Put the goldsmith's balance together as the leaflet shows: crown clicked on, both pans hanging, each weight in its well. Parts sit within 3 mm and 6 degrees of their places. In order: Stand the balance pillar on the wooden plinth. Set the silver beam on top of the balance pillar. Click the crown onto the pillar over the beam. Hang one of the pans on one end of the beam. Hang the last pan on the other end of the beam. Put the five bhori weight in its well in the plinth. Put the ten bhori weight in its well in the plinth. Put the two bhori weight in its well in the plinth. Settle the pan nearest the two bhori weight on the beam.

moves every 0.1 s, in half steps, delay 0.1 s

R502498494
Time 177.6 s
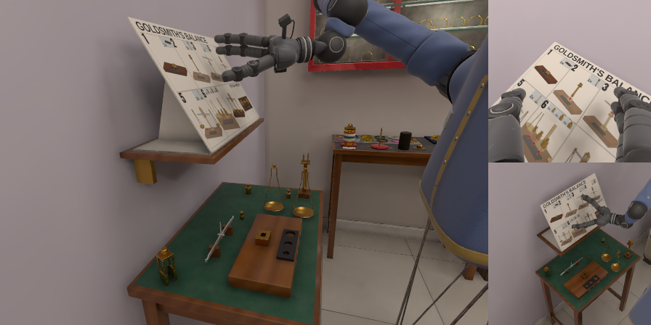C519 R489496422401506488487458590152t500408677i515590678m485590678e583441532

B496500506
B486500520
B474499537
R510494491 B464498551
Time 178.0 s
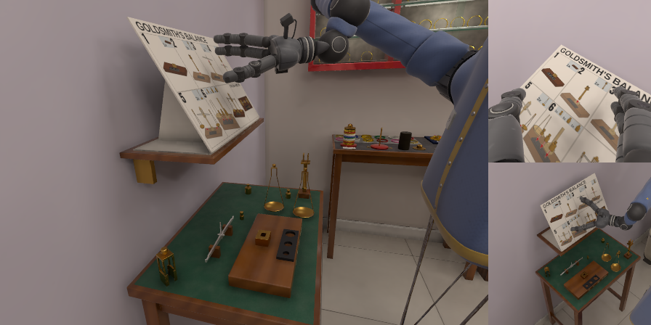C519 R490497415402507484483458589152t500408677i515590678m485590678e581441529

B459498558
B460498558
B467499549
B477499533
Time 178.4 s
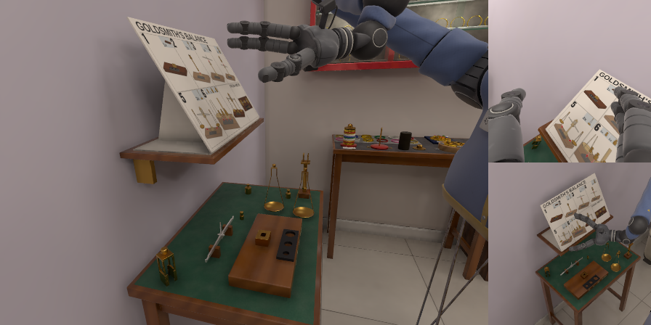C519 R505496381405506468468457585152t500408677i515590678m485590678e574441510

B489500515
hold
hold
hold
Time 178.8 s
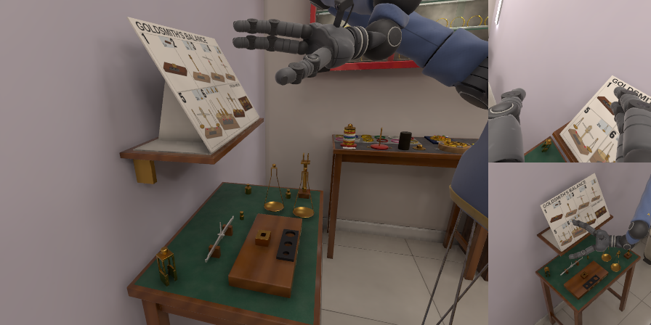C519 R507497374407507464465458584152t500408677i515590678m485590678e571442504

hold
hold
hold
hold
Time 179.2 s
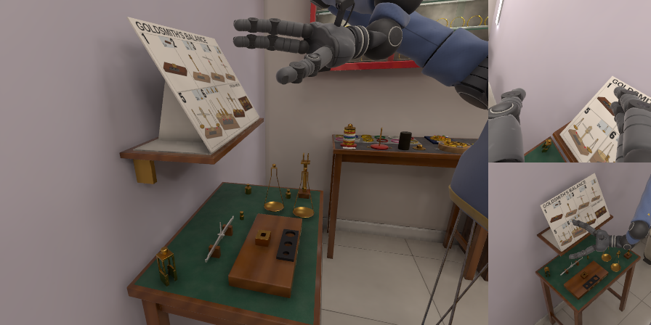C519 R508496373407506464465458583152t500408677i515590678m485590678e572441503

hold
hold
R508504509500502494500t500504500i500496500m500496500
R512510521503506486500t500512500i500488500m500488500
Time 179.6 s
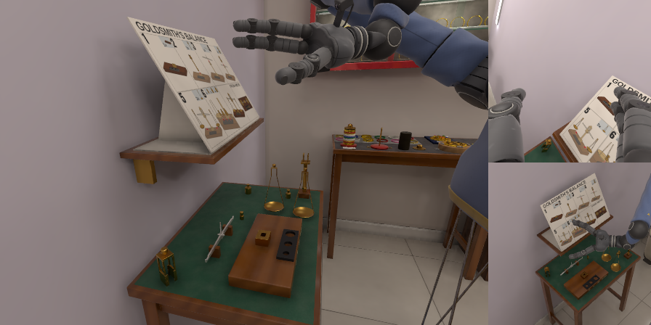C519 R508497374407507464465458584152t500408677i515590678m485590678e572441503

R516516533503508480500
R515520541504510476500t500510499i500490499m500490499
R515522548503512473500t500508499i500490499m500490499
R515524548503512473500t500507500i500489500m500489500e540484531
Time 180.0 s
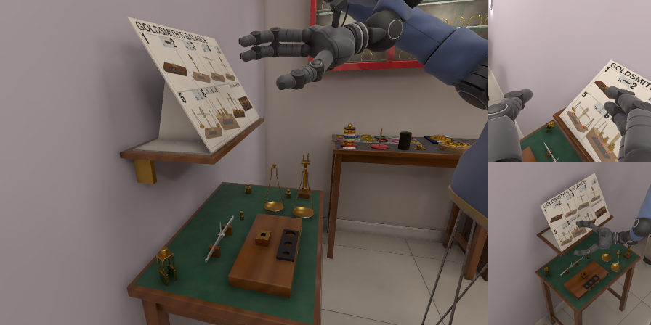C519 R510501382407522470463462585132t500422677i515576678m485576678e577437506

R517524548503512473500t500506500i500488500m500488500
R519524549505512472500t500506500i500487500m500487500
R521526549505512472500t500507500i500488500m500488500
R522528554503512473500t500508500i500488500m500488500e538500538
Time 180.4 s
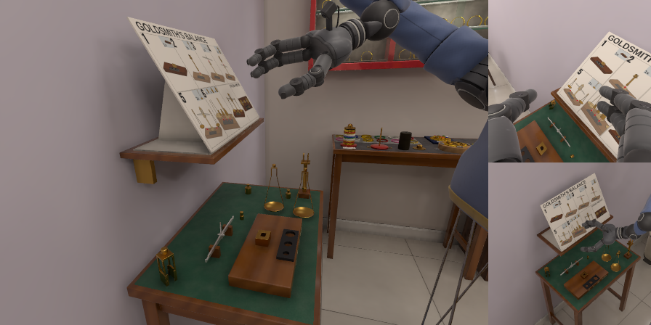C519 R514508394411541478464467587108t500430677i515561678m485561678e585433511

R524530555503512473500t500508500i500488500m500488500e554482533
R527530556503512472500t500509500i500488500m500488500e559478531
R529530557503512472500t500509500i500488500m500488500e547496535
R528532560503514473500t500510500i500488500m500488500e534512541
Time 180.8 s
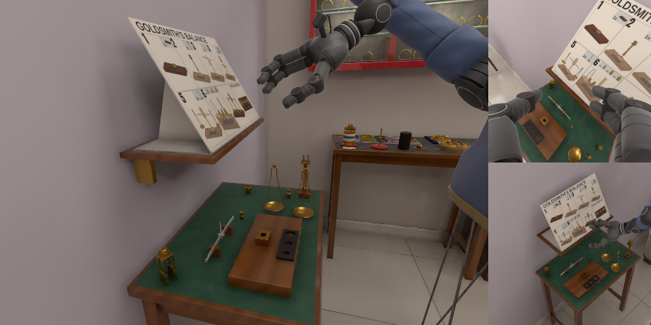C519 R519515407419558486465472590085t500440677i515547678m485547678e596430518

R529536563503514473500t500510500i500488500m500488500e529520539
R532536562503512473500t500511500i500495500m500495500e529522539
R532534560504512476500t500512500i500495500m500495500e535512535
R533534558504512476500t500512500i500498500m500498500e547494524
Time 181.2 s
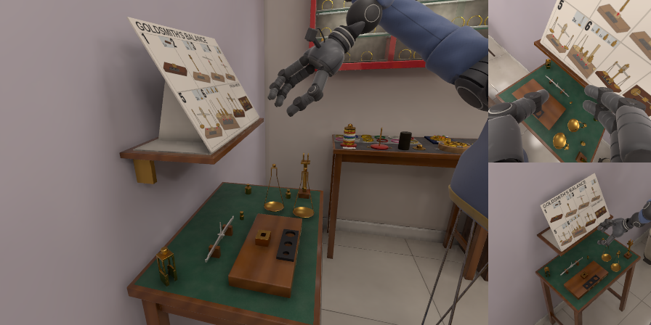C519 R525524422431572494469477592061t500452677i515536678m485536678e602432526

R535534558504512476500t500502500i500497500m500497500e544496526
R535532558501512477500t500512498i500489498m500489498e533514533
R534536560501514477500t500502500i500499500m500499500e524526536
R532536560503512478500t500512497i500493498m500493498e523526533
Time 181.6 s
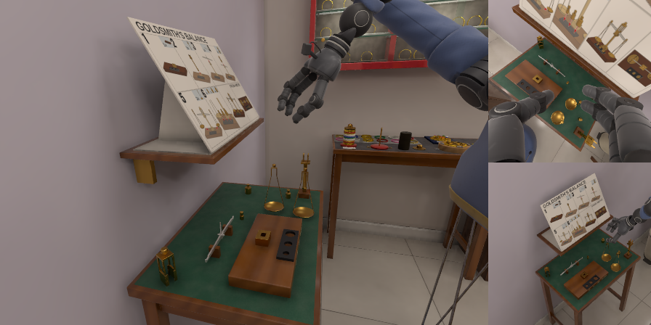C519 R532532435444583501473481594044t500463676i515530677m485530677e611432531

R532536560503512478500t500500501i500505501m500505501e535506522
R535534558503512480500e538498517
R536534557503512480500e528512524
R535538558503512478500e517528529
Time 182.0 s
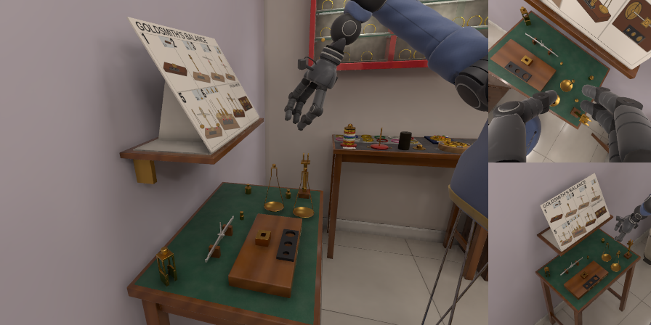C519 R540541449457590507479483596044t500466677i515532678m485532678e618434536

R532540560503512478500e513534530
R531542557503512480500e511534529
R530544555502512482500e507534528
R527546551502510482500e504536527
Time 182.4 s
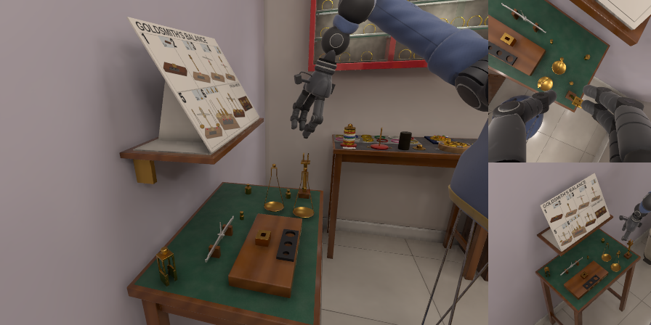C519 R546551463473596511485484598046t500465677i515533678m485533678e621440542

R524552548503508484500e500538525
R519556543503508486500e495540521
R511548529501506490500e492534516
R505534516502504494500
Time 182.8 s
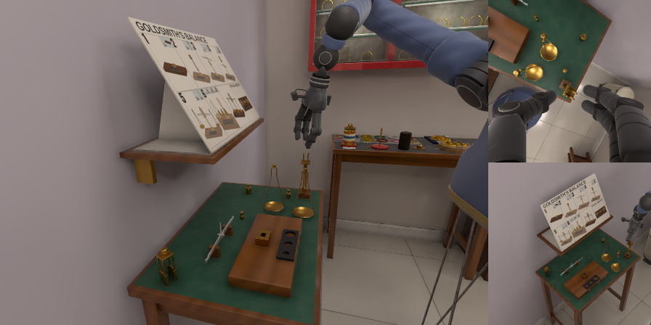C519 R551563473485598513489485598046t500465677i515533678m485533678e621447547

R504516506
R503504499
hold
hold
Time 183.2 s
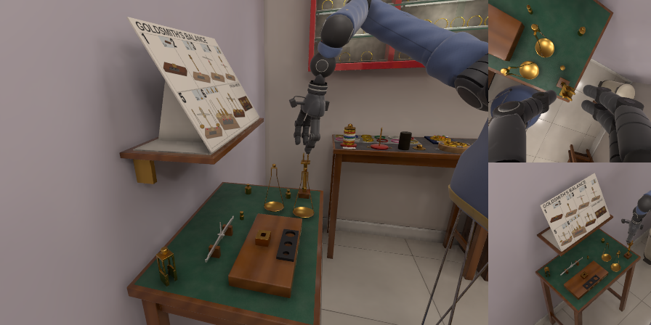C519 R551567475486598514490484598046t500465677i515533678m485533678e619450548

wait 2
R503496497
R504494495
hold
R501496496
hold
